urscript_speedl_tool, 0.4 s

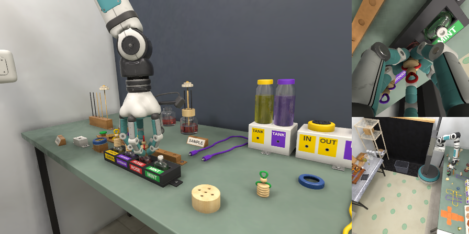R -92 187 489, 0 100 0, -81 0 -58, 17, tips 0 -16 145, 15 -7 145, 12 12 145, -8 14 145, -15 -4 145. Base. Camera 249, -1 21 98, 100 5 0

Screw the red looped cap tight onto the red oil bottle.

speedl(in_tool([0.000, 0.001, 0.000, 0.00, 0.00, 0.06]), a=5)
rq_move(252)
set_thumb([0.000, 0.000, 0.000])
set_index([0.001, 0.005, 0.000])
set_middle([-0.005, 0.004, -0.002])
set_ring([-0.004, -0.002, 0.000])
set_little([0.000, -0.004, 0.001])
set_base([0.000, 0.000, 0.000])
